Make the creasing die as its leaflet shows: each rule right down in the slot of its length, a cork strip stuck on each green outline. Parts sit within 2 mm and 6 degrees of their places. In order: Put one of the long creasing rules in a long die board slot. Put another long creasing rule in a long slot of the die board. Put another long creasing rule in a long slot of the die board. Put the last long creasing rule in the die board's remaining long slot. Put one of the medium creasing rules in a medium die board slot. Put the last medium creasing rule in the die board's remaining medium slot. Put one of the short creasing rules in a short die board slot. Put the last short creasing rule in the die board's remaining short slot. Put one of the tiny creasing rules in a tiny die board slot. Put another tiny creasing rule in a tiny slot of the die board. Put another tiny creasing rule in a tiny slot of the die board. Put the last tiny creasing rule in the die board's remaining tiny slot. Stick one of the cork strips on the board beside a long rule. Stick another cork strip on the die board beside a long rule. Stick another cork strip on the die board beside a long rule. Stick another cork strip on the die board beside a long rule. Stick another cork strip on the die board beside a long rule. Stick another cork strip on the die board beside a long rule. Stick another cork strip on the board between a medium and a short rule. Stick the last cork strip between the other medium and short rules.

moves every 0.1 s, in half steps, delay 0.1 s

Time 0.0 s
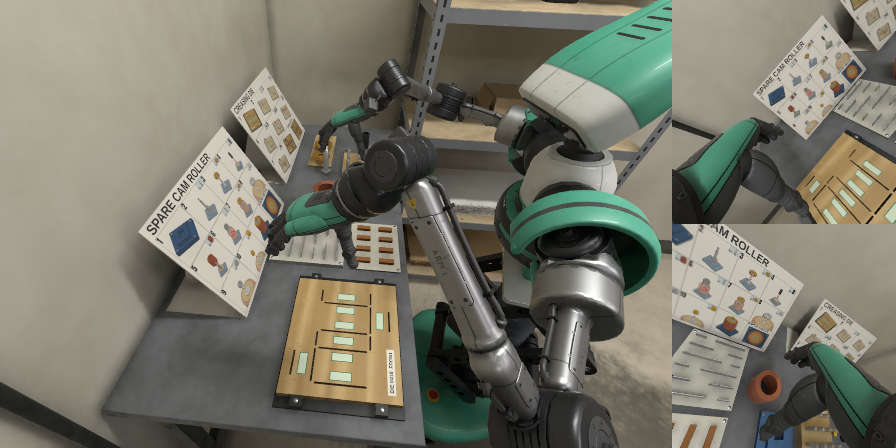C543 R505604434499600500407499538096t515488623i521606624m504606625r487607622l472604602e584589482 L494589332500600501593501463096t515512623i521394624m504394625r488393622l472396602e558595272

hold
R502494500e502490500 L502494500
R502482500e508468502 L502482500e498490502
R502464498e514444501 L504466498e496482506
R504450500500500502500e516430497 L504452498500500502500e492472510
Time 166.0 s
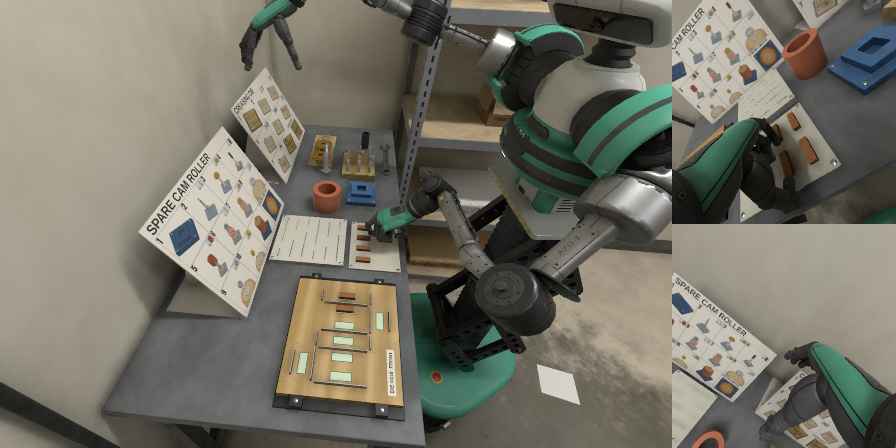C543 R463556447503600499400503501096t515488623i521606624m504606625r487607622l472604602e556538484 L538660409498600500600502493030t516484607i516422607m506457574r490459566l479461560e574606322

hold
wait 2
L501504498500502500500
L501508498
L501512498500502500500
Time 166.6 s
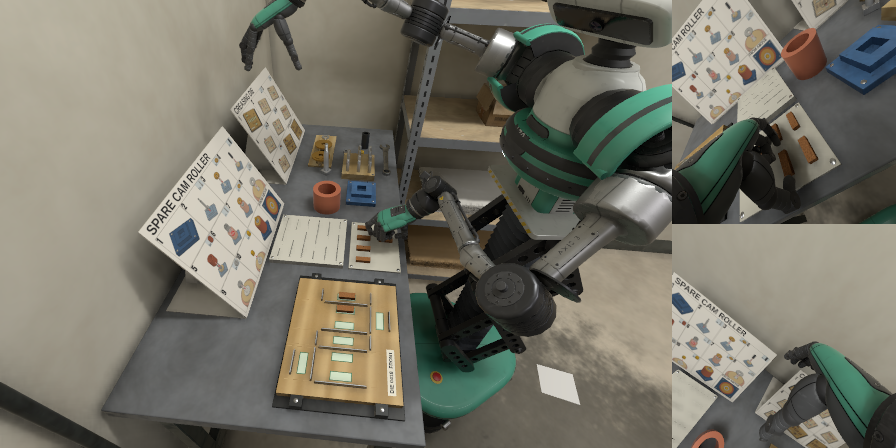C543 R463556447503600499400503501096t515488623i521606624m504606625r487607622l472604602e556538484 L538660409498600500600502492030t516484607i516422607m506457574r490459566l479461560e575606322

L502510501
L502506501
L500502500
hold
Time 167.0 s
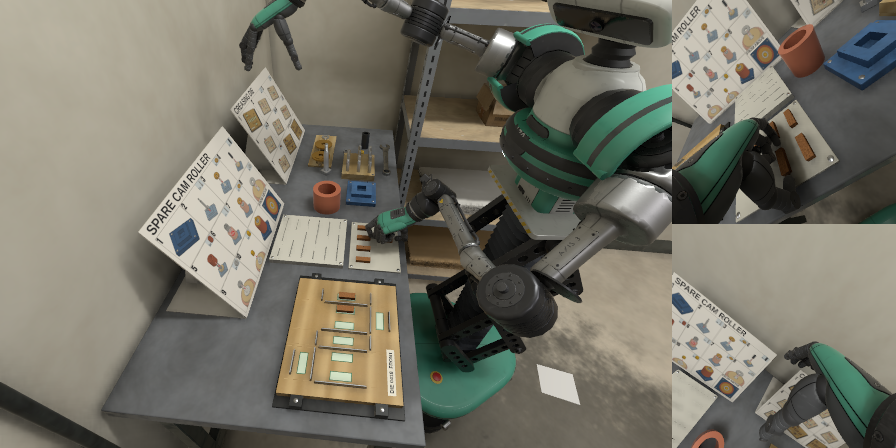C543 R463556447503600499400503501096t515488623i521606624m504606625r487607622l472604602e556538484 L539662409498600500600502491030t516484607i516422607m506457574r490459566l479461560e575606322

hold
L500500500
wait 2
Lt500495499i500505500
hold
Lt500495500i500505501
Lt500497500i500505500
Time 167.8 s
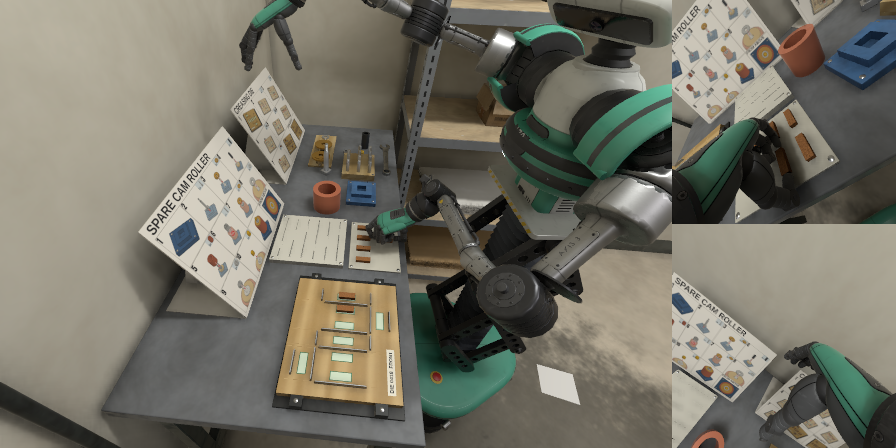C543 R463556447503600499400503501096t515488623i521606624m504606625r487607622l472604602e556538484 L538662409498600500600502492026t516482607i516424607m506457574r490459566l479461560e575606322

Li500501500
Lt500501499i500501499
Lt500498499i500504498m500500498r500500498l500500498
Lt500496499i501506498m500500497r500500497l501500497
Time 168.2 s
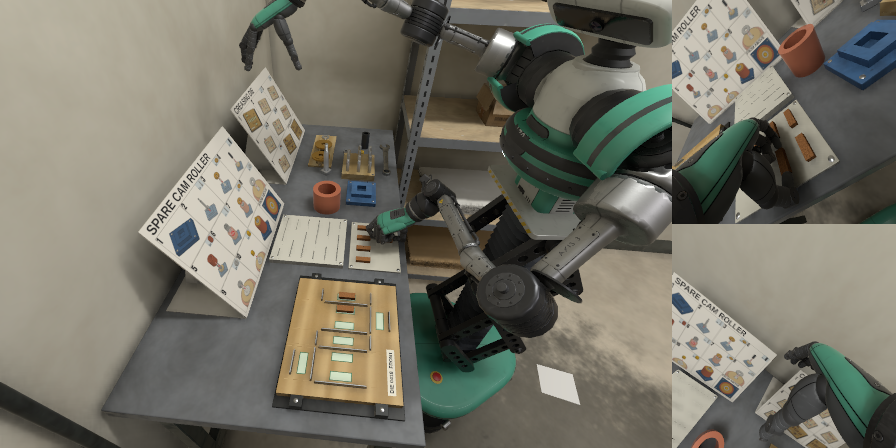C543 R463556447503600499400503501096t515488623i521606624m504606625r487607622l472604602e556538484 L538662409498600500600502492023t516480606i517427607m506457574r490459565l479461560e575606322

Lm500500497
Lt501494499i501506499m500500497r500500497l501499497
Lm500500497r500500497
Li501507499m500500497l500500498
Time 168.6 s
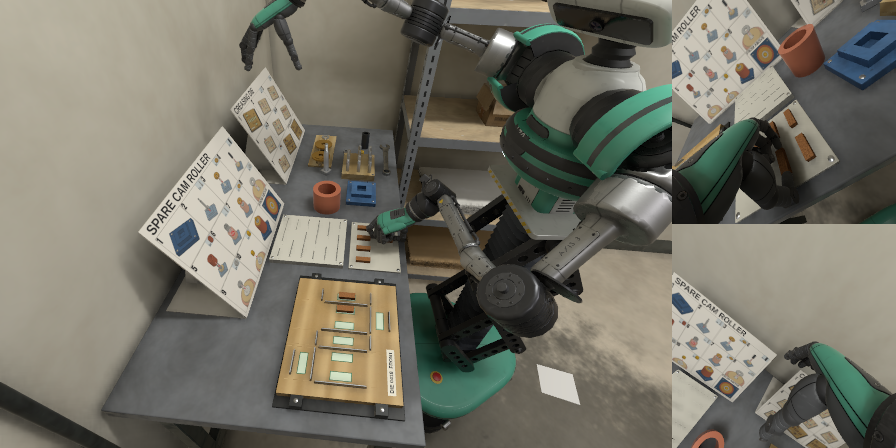C543 R463556447503600499400503501096t515488623i521606624m504606625r487607622l472604602e556538484 L539662409498600500600502492021t516479606i517428607m506457570r490459562l479460556e575606322

Li501507498m500500497r500500497l500500498
hold
Lm500500497r499499497l500499498
hold
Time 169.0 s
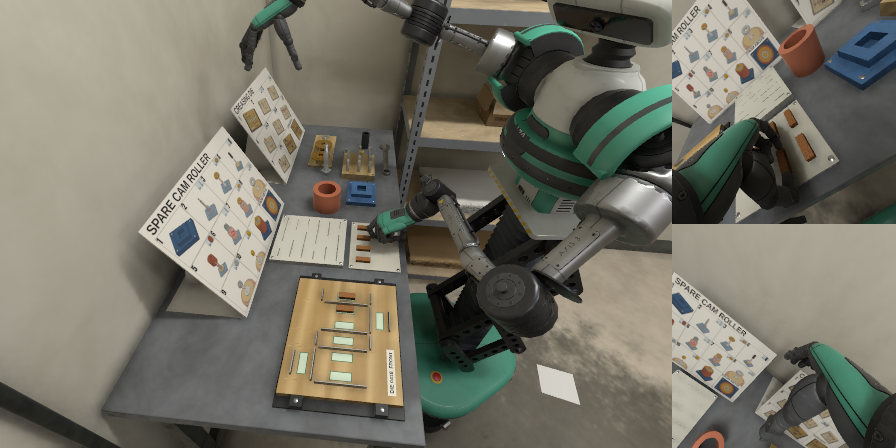C543 R463556447503600499400503501096t515488623i521606624m504606625r487607622l472604602e556538484 L538662409498600500600502491021t516479607i517429608m506457567r491460558l479460553e575606322

hold
Lm500499498r500499499l500499499
hold
hold
L500502500t501494498m500499499r500499499
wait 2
L501492498
L499480497e491488495
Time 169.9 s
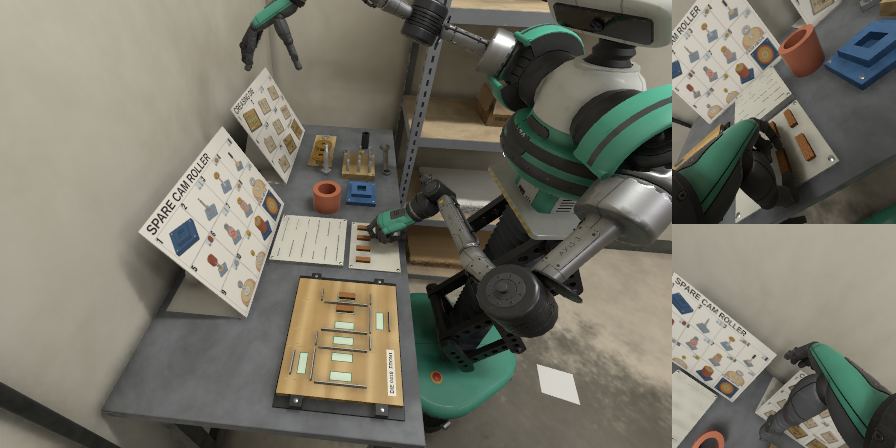C543 R463556447503600499400503501096t515488623i521606624m504606625r487607622l472604602e556538484 L539662409498600500600502491022t517479606i517429608m506455562r490457556l478459551e575606322

L494458487
L487446473
L475450448
L465466424
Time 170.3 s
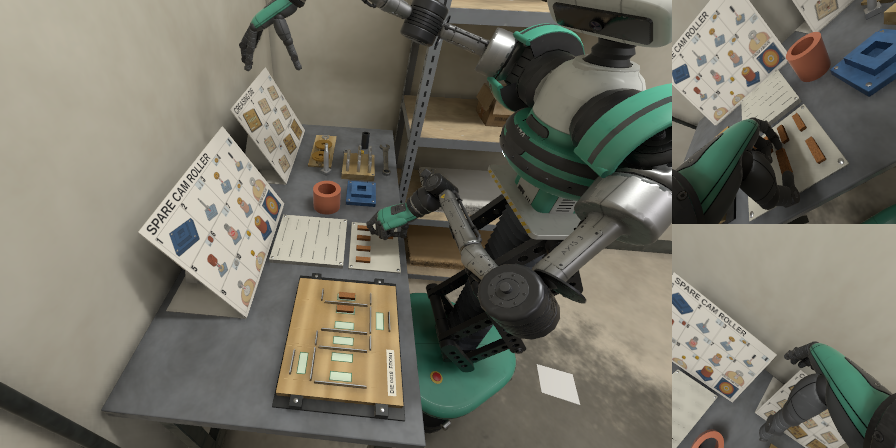C543 R463556447503600499400503501096t515488623i521606624m504606625r487607622l472604602e556538484 L537655406498600500600502492022t517479606i517429608m506455562r490457556l478459551e574603319

L458482404
L454492398e530450422
L453498396501498498500e535448428
L453500396e538450435
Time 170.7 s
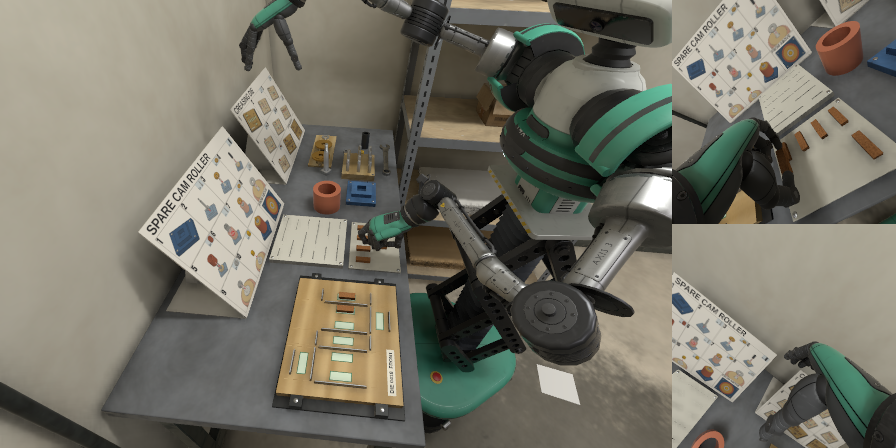C543 R463556447503600499400503501096t515488623i521606624m504606625r487607622l472604602e556538484 L530650389498600500600502491022t517479607i517429608m506455562r490457556l478459551e579595304

L451498393e540452442
L451500393
L453500394
L453498396500498500500
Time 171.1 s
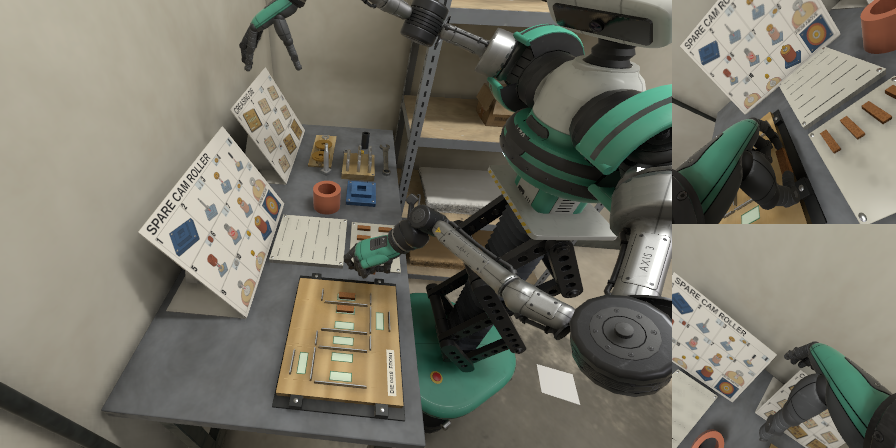C543 R463556447503600499400503501096t515488623i521606624m504606625r487607622l472604602e556539484 L520651368499600500600501492022t517479607i517429608m506455562r490457556l478459551e586585292

L455498401
L458500409
L464506422
L473514438
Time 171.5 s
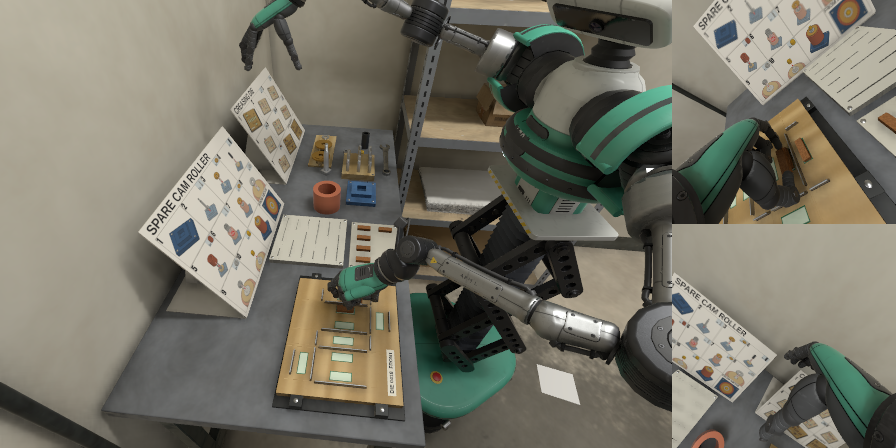C543 R463556447503600499400503501096t515488623i521606624m504606625r487607622l472604602e556539484 L511650348499600500600501493022t517479607i517429608m506455562r490457556l478459551e593579286

L483522461
L492526482
L500524496
L502518501
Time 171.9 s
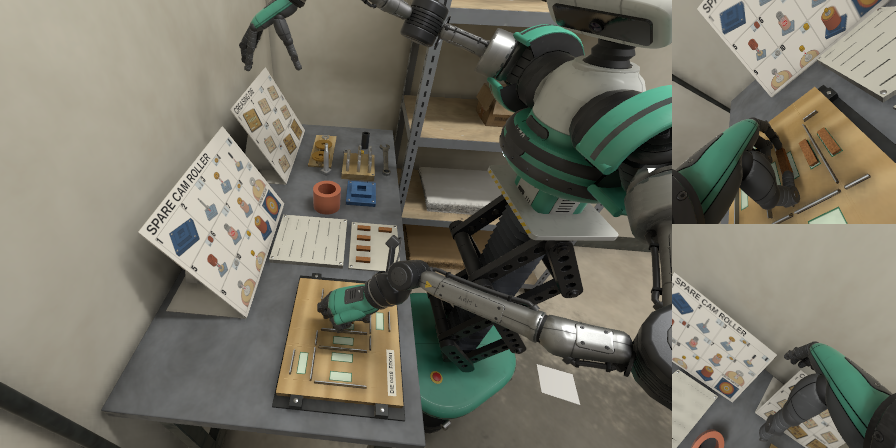C543 R463556447503600499400503501096t515488623i521606624m504606625r487607622l472604602e556539484 L507654339499600500600501493022t517479607i517429608m506455562r490457556l478459551e594578285

L502508501
hold
L500500500
hold
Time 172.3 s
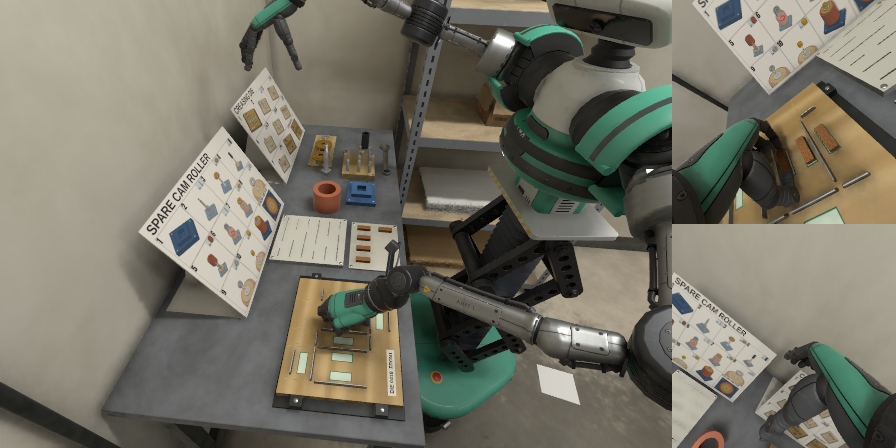C543 R463556447503600499400503501096t515488623i521606624m504606625r487607622l472604602e556539484 L507657339499600500600501493022t517479607i517429608m506455562r490457556l478459551e594579286

L500500500
hold
Lt499494498
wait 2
L500500500498502499500
L500502500498504499500
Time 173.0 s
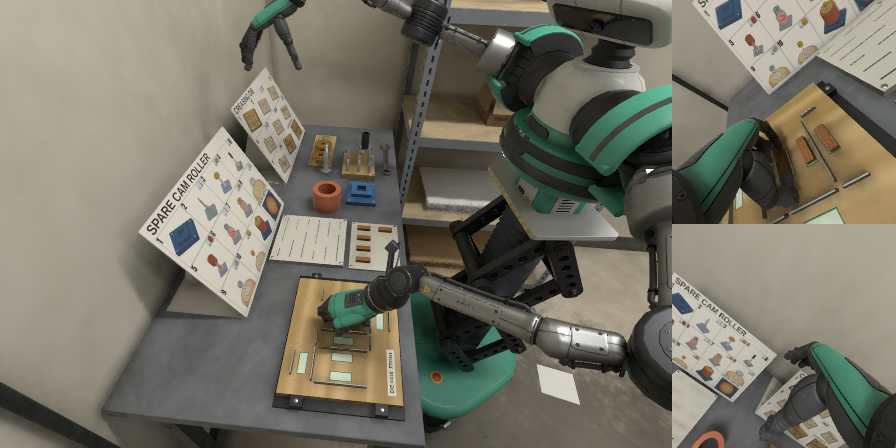C543 R463556447503600499400503501096t515488623i521606624m504606625r487607622l472604602e556539484 L507657339499600500600501493022t516479607i517429608m506455562r490457556l478459551e594579286

L500502500
L500504500
L500504500
L500506500
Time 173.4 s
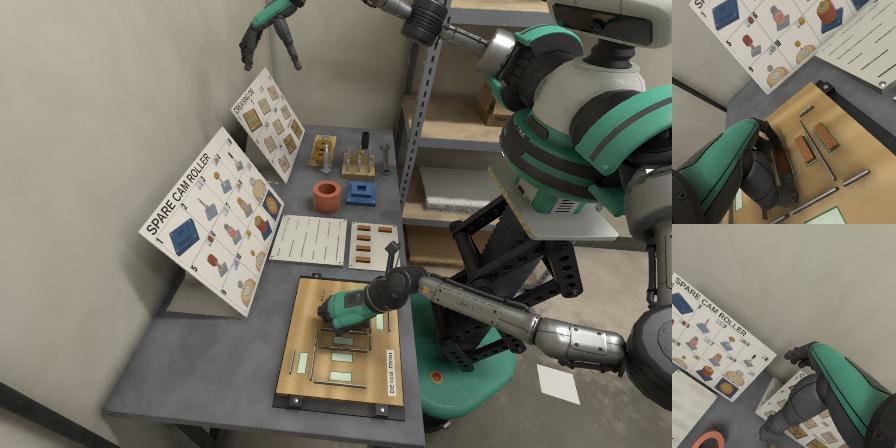C543 R463556447503600499400503501096t515488623i521606624m504606625r487607622l472604602e556539484 L507657339499600499600501491022t516479607i517429608m506455562r490457556l478459551e594579286

hold
hold
hold
L500502500
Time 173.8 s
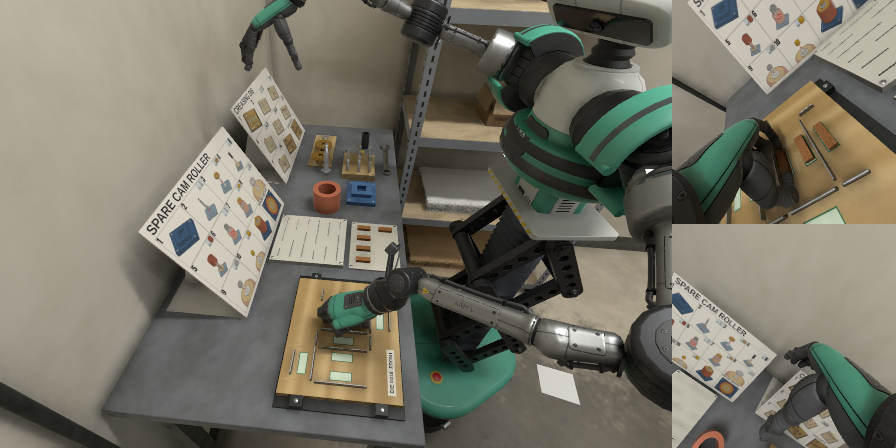C543 R463556447503600499400503501096t515488623i521606624m504606625r487607622l472604602e556539484 L507658339499600499600501491022t516479607i517429608m506455562r490457556l478459551e594580286

hold
L502504501
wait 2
Lt500495499i501505499
L500502500t500498500i500502500
Lt500501500i500499500
L500500500t500502500
Lt500502500i500498500
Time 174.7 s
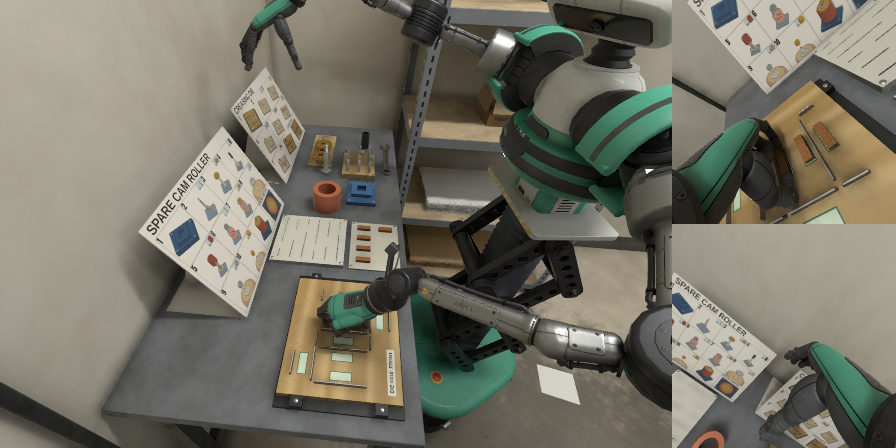C543 R463556447503600499400503501096t515488623i521606624m504606625r487607622l472604602e556539484 L507658339499600499600501491023t516479607i517428608m506455562r490457556l478459551e594580286

Lt498503500i500498500
Lt499505501i499495500m500501502r500501501l500501501
Lt500503501m500501505r500503503l500501504
Lm500500506r500502506l500501503
Lt501500500m500500506l501501506
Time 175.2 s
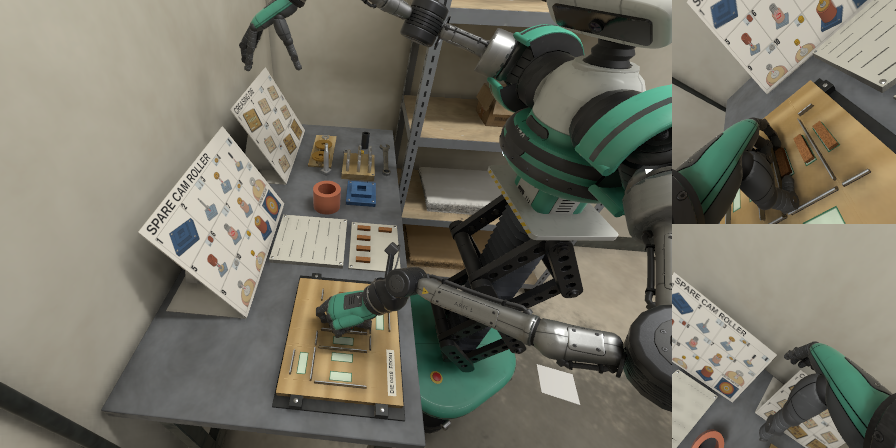C543 R463556447503600499400503501096t515488623i521606624m504606625r487607622l472604602e556539484 L507658339499600499600501491030t515484607i516423608m506456565r490459557l478459553e594580286

Lm500500506r500500503l501501504
Lm500501505r500500502l501501503
L500496500r500500502
L502492501r500500502l500500501
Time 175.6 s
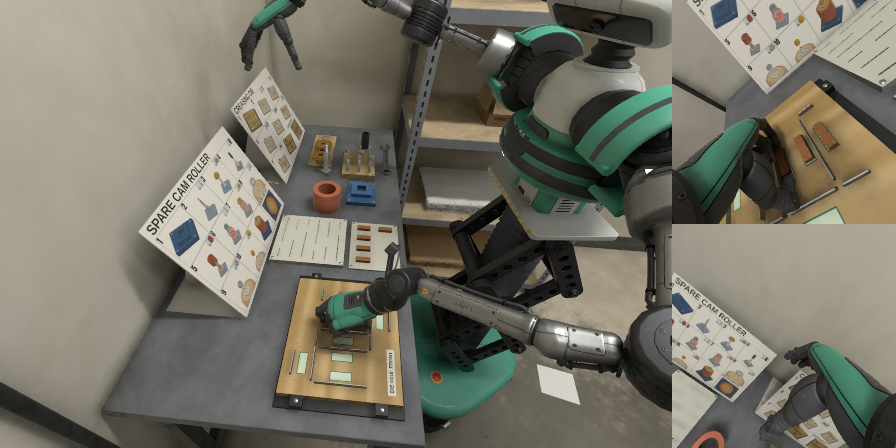C543 R463556447503600499400503501096t515488623i521606624m504606625r487607622l472604602e556539484 L507658339499600499600501491031t516484607i516422608m506456573r490460563l479461558e594580286

L502486501500498500500r500500502l500500501e499488497
L504482500499498497500r500500502
L509480499498498495500
L522488498498500489500
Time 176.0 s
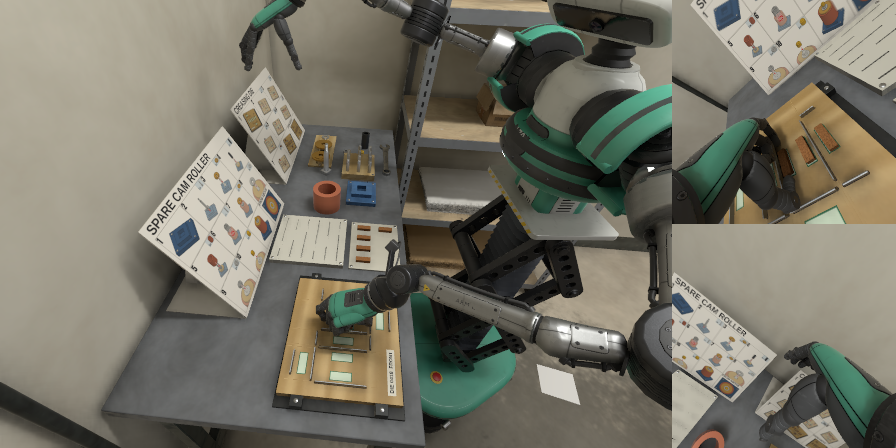C543 R463556447503600499400503501096t515488623i521606624m504606625r487607622l472604602e556538484 L507656339500600499600500492030t516484607i516422608m506457574r490460565l479461559e593578286

L531492497499500487500
L529500496500500489500
L522506498500500494500
L511512498500500496500
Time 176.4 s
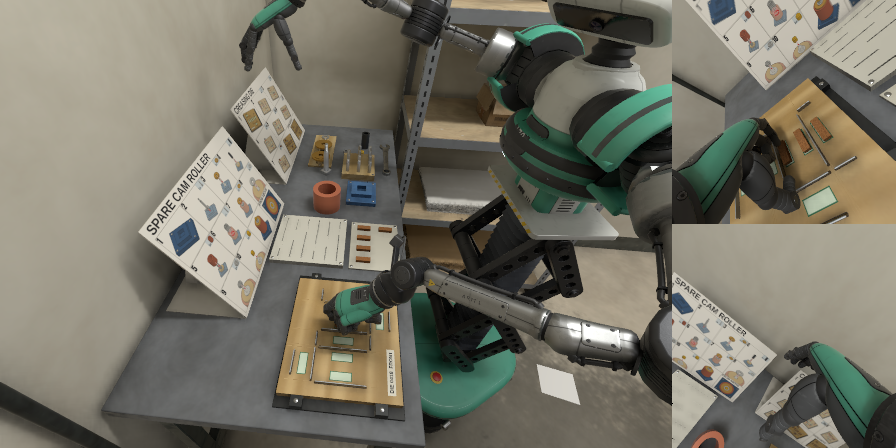C543 R463556447503600499400503501096t515488623i521606624m504606625r487607622l472604602e556538484 L512654338506600498599494492030t516484607i516422608m506456574r490460566l479461559e595576284

L504512500
L499508502
L500504500
hold
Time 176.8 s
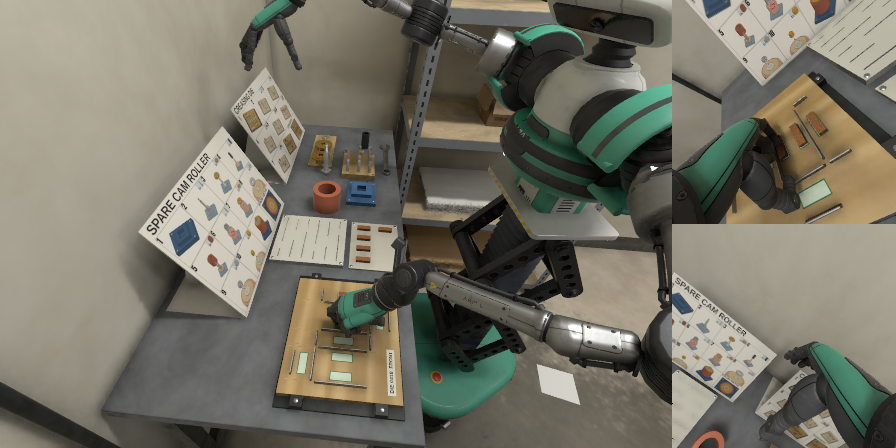C543 R463556447503600499400503501096t515488623i521606624m504606625r487607622l472604602e556538484 L514656338509600498599491492030t516484607i516422607m506456574r490460566l479461559e595576285

hold
L500494500i500499501
L501484503
L504474512i500499501
L508470524
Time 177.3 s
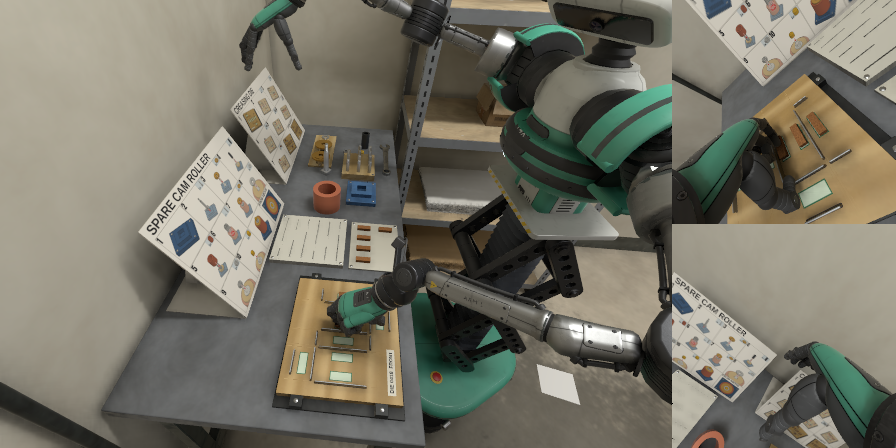C543 R463556447503600499400503501096t515488623i521606624m504606625r487607622l472604602e556538484 L514655338509600498599491492030t516484607i516422608m506456574r490460566l479461559e595576284

L515480549
L522492571499500502500
L529500591501500503500
L532500600500500504500
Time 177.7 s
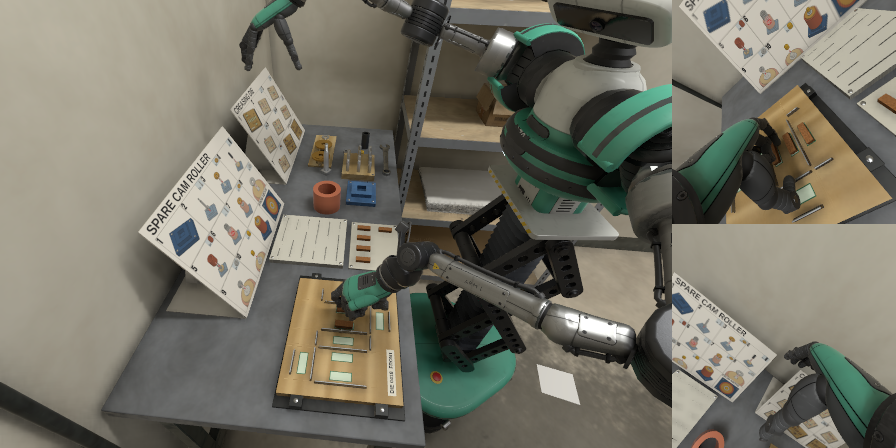C543 R463556447503600499400503501096t515488623i521606624m504606625r487607622l472604602e556538484 L516651345509600498599491492031t516484607i516421608m506456574r490460566l479461559e593577285

L535500608500500504500e458536535
L537500609500500504500e454538542
L535498608500500504500
L536500606500500504500
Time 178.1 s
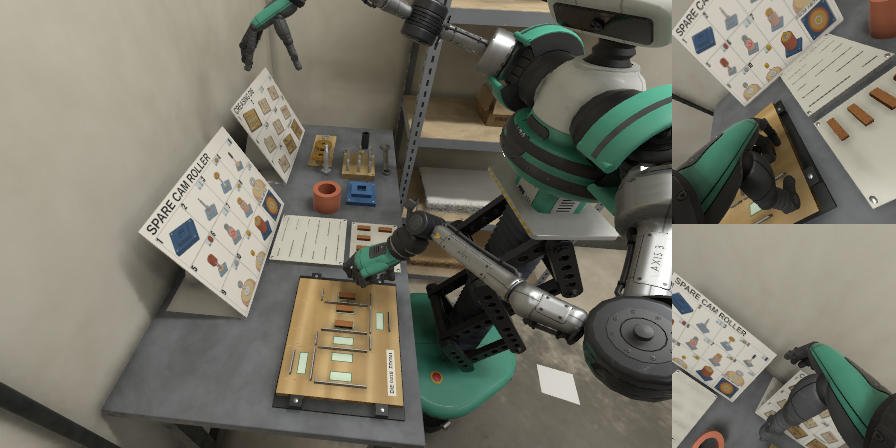C543 R463556447503600500400503501096t515488623i521606624m504606625r487607622l472604602e556538484 L522651365506600499600494493031t516484607i516421608m506456574r490460566l479461559e586584292

L533500607500502504500
L533500607500502504500e457544573
L535500608500500504500e458542580
L536500606500500504500e462540586
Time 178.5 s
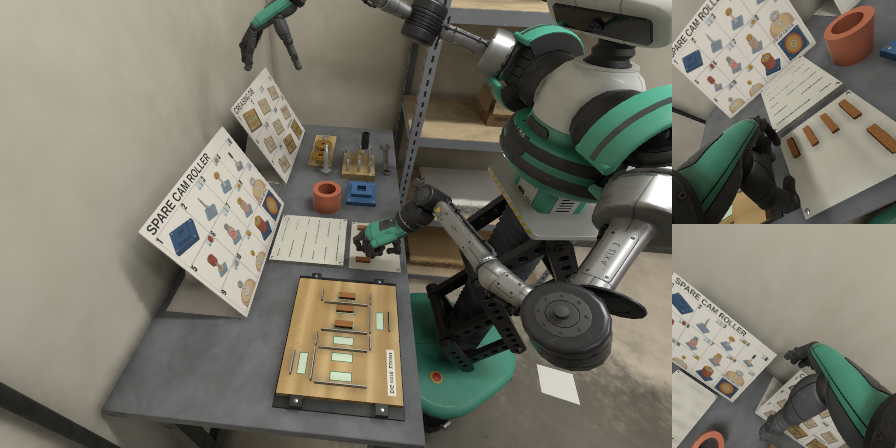C543 R463556447503600499400503501096t515488623i521606624m504606625r487607622l472604602e556538484 L530651389502600499600498492031t516484607i516421608m506456574r490460566l479461559e577594305

L535502604500500504500e468540588
L531504598500500504500e475534587
L528514584e485530578
L522522564501500503500e494524560
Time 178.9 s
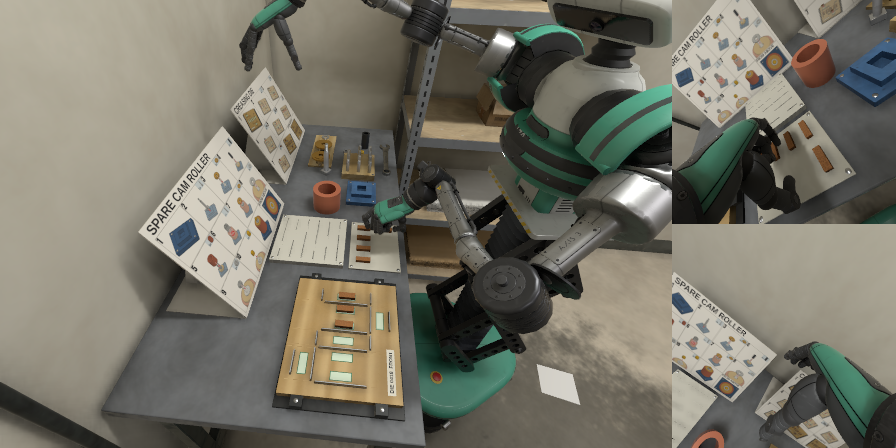C543 R463556447503600499400503501096t515488623i521606624m504606625r487607622l472604602e556539484 L536652408499600499600500492031t516484607i516421608m506456574r490460566l479461559e570602323

L513530537
L508532518
L502526505
L502520501
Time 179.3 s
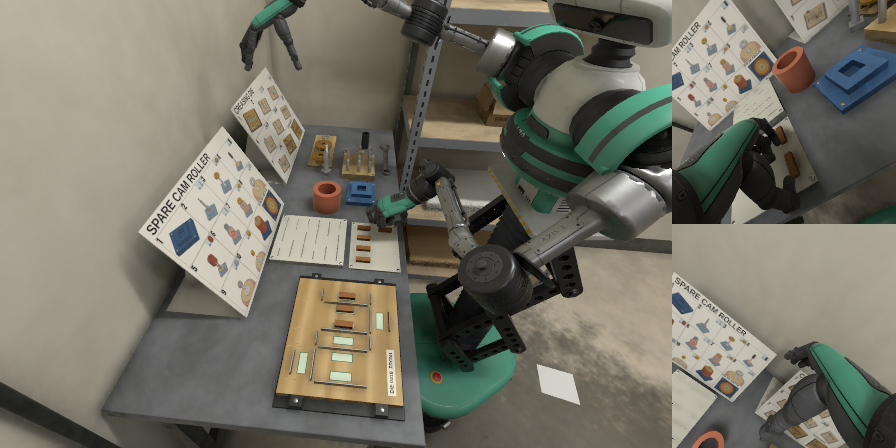C543 R463556447503600499400503501096t515488623i521606624m504606625r487607622l472604602e556538484 L539657419498600499600502493031t516484607i516421608m506456574r490460566l479461559e570606332

hold
L500504500
hold
hold
hold
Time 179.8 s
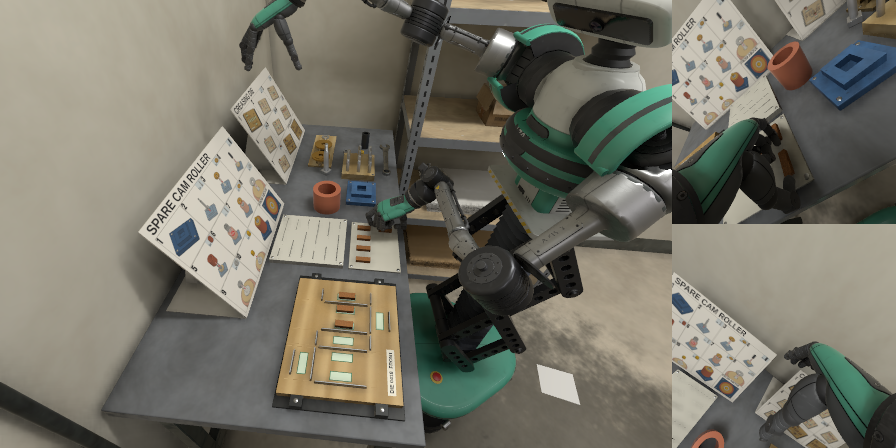C543 R463556447503600499400503501096t515488623i521606624m504606625r487607622l472604602e556538484 L539660420498600500600502492031t516484607i516421608m506456574r490460566l479461559e571607332

L500502500
L500506500500502500500
L502508501
L502508501
L500506500
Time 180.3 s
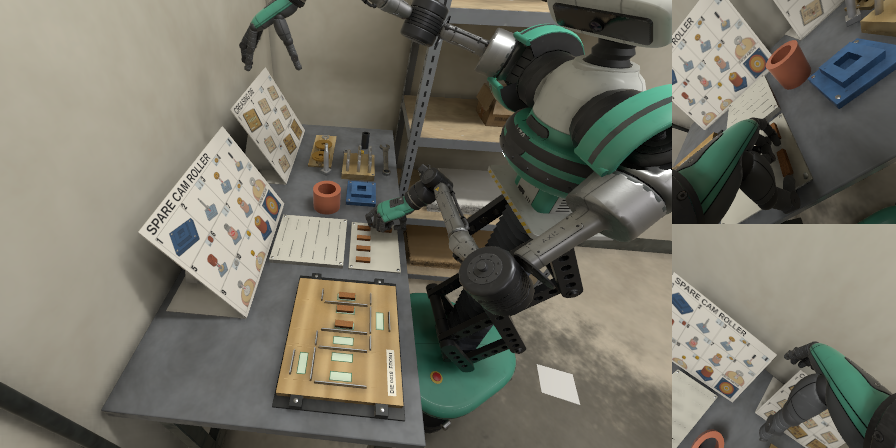C543 R463556447503600499400503501096t515488623i521606624m504606625r487607622l472604602e556538484 L539661420498600499600502492031t516484607i516421608m506456574r490460566l479461559e571607332

L500504500
hold
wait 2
Lt500496499i500505499
hold
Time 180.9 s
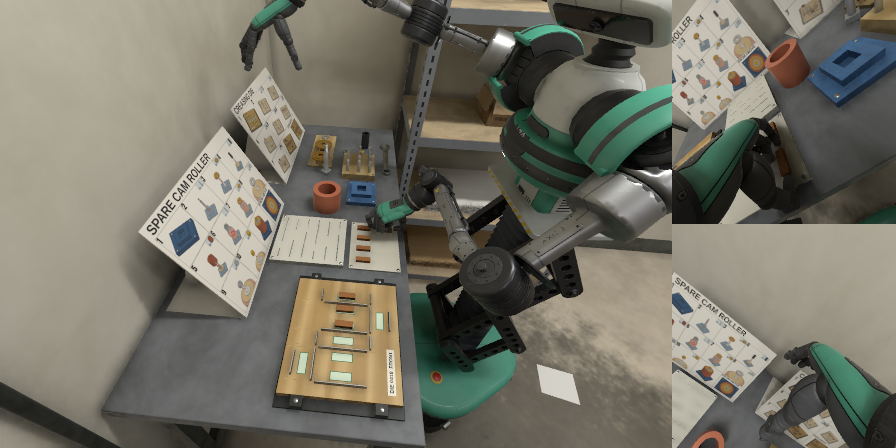C543 R463556447503600499400503501096t515488623i521606624m504606625r487607622l472604602e556538484 L539662420498600500600502492031t516484607i516421608m506456574r490460566l479461559e571607332

Lt500496499
Lt501496500i501505500
hold
Li500502500
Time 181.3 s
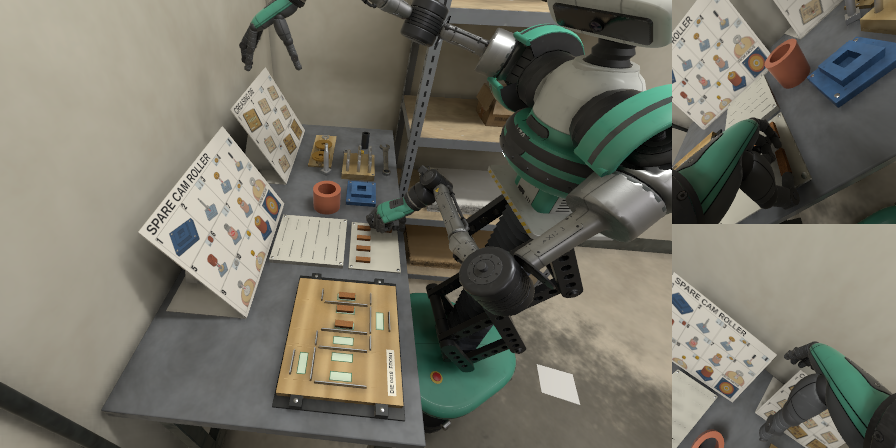C543 R463556447503600499400503501096t515488623i521606624m504606625r487607622l472604602e556538484 L539662420498600500600502492023t516480606i517427607m506456574r490460566l479461559e571607332

Lt500500499
Lt499498499i500504499m500500498r500499498l500500498
Lt500496499i501506498m500500497r500500497l501500497
Lm500500497r500500497
Lt500494499i501507498m500500497r500500497l501499497
Lm500500497r500500497
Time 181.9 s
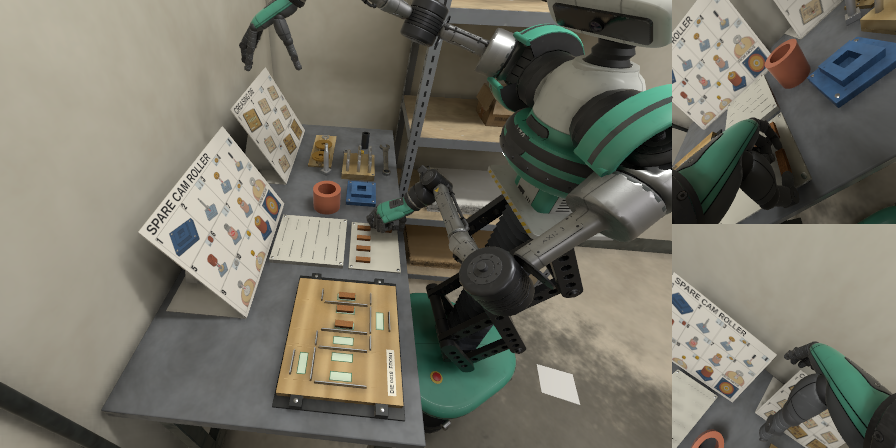C543 R463556447503600499400503501096t515488623i521606624m504606625r487607622l472604602e556538484 L539662420498600500600502492022t516479606i517429607m506456571r490460563l479461557e571607332

Lt501493498m500500497r500500497l500500498
Lm500500497r500500497l500500498
hold
Lm500500497r500499498l500499498
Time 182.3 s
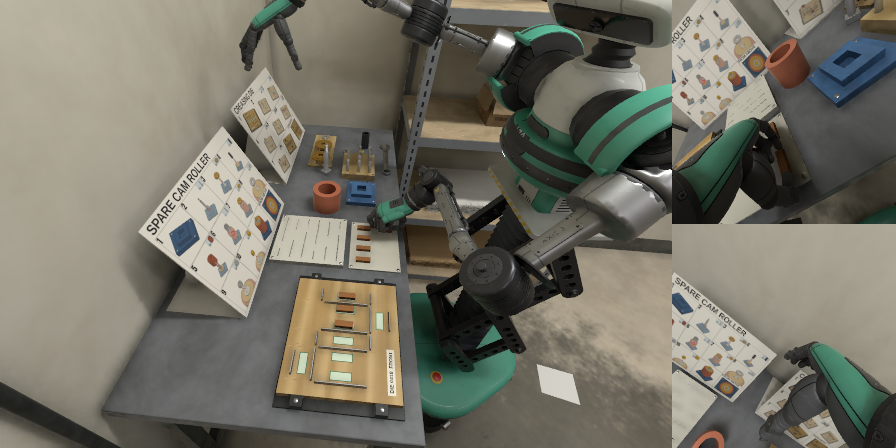C543 R463556447503600499400503501096t515488623i521606624m504606625r487607622l472604602e556538484 L539662420498600500600502492021t517479606i517428608m506456567r491460559l479460554e571607332

hold
hold
L500490500m500499498r499499499l500499499
L499478497
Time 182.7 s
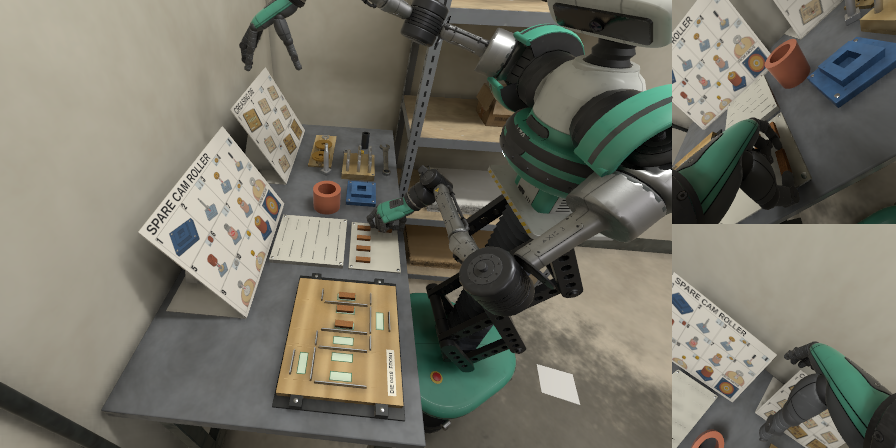C543 R463556447503600499400503501096t515488623i521606624m504606625r487607622l472604602e556538484 L539662420498600500600502492021t517479606i517428608m506456564r491459558l479459552e571607332

L496460488
L490450475r500499499
L481452450e493470452
L471464426e502464430
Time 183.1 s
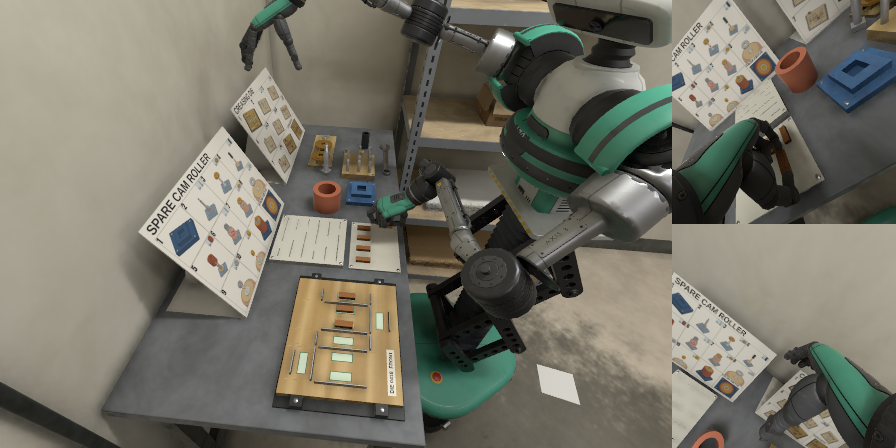C543 R463556447503600499400503501096t515488623i521606624m504606625r487607622l472604602e556538484 L538654416498600500600502491022t517479607i517428608m506455563r490458556l478459551e570605329

L465480407e516462414
L462492399e528462410
L461498395e534458412
L461500395
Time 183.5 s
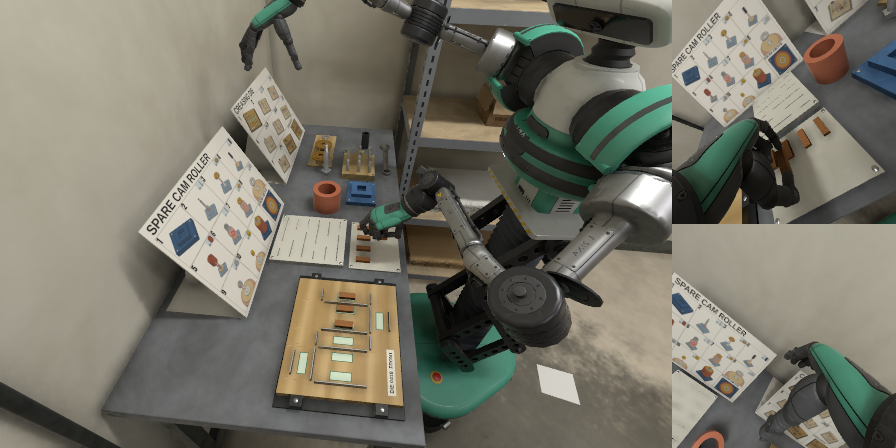C543 R463556447503600499400503501096t515488623i521606624m504606625r487607622l472604602e556538484 L531650398498600500600502491022t517479606i517428608m506455563r490458556l478459551e573598314

L461498395
L463500396
L461498395
L461500395
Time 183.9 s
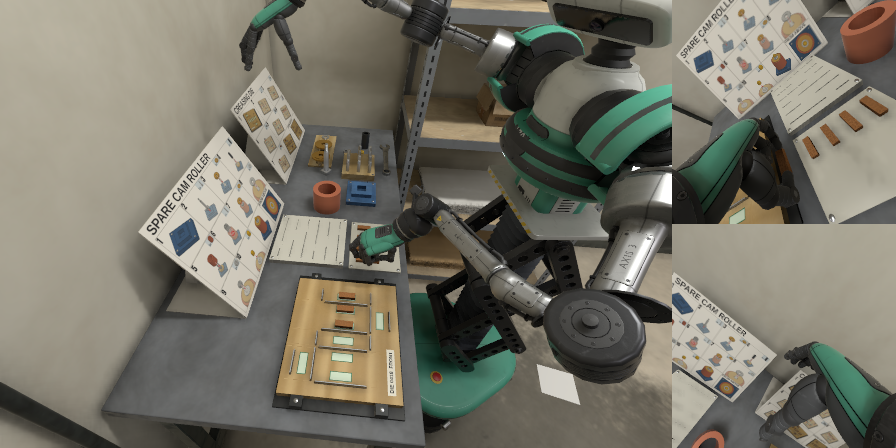C543 R463556447503600499400503501096t515488623i521606624m504606625r487607622l472604602e556538484 L524650379498600500600502491022t517479606i517428608m506455563r490458556l478459551e581590298

L460498394e540450453
L461500395
L460498394
L461500397501498498500
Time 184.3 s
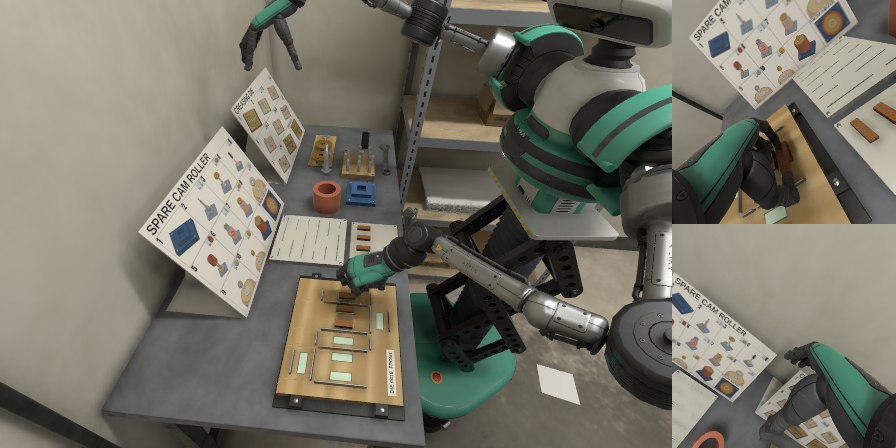C543 R463556447503600499400503501096t515488623i521606624m504606625r487607622l472604602e556539484 L516650355498600500600502491022t517479606i517428608m506455563r490458556l478459551e590580288

L464500400
L467500408500500500500
L473506425
L479516443
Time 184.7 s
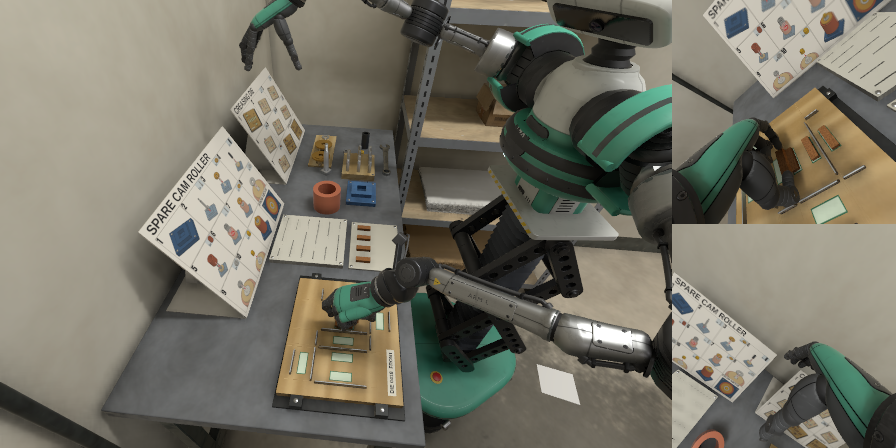C543 R463556447503600499400503501096t515488623i521606624m504606625r487607622l472604602e556539484 L508650336499600500600501492022t517479606i517428608m506455563r490458556l478459551e596575284

L488524465
L496526483
L499522497
L500518500t499494498i501508497r500499499
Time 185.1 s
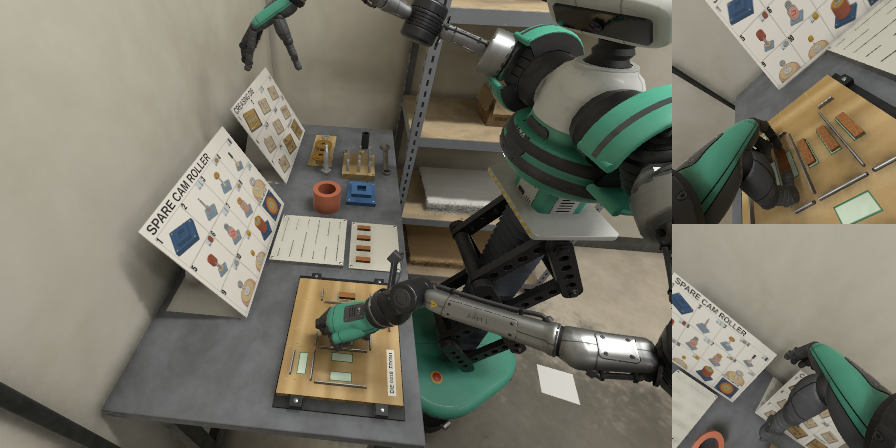C543 R463556447503600499400503501096t515488623i521606624m504606625r487607622l472604602e556539484 L506654330499600500600501492022t517479606i517428608m506455563r490458556l478459551e597575283

hold
hold
hold
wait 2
L502502501
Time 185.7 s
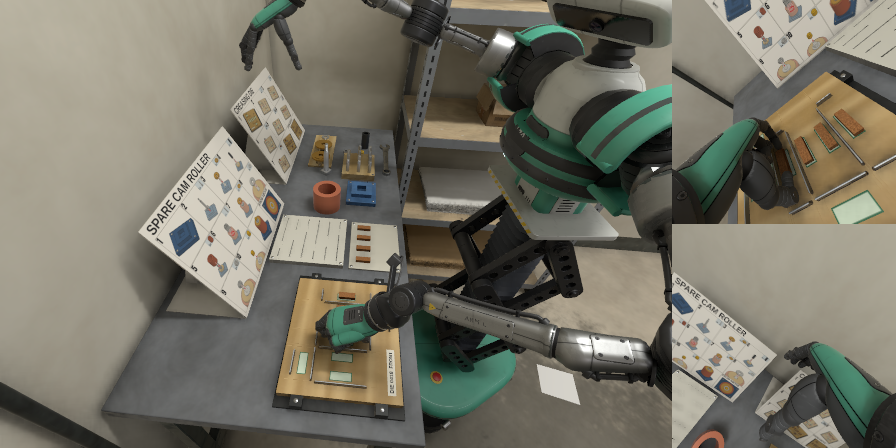C543 R463556447503600499400503501096t515488623i521606624m504606625r487607622l472604602e556538484 L506656330498600500600502492022t516479606i517428608m506455563r490457556l478459551e597576284

L502504501500498500500
L501504503
L502504501
L500504500
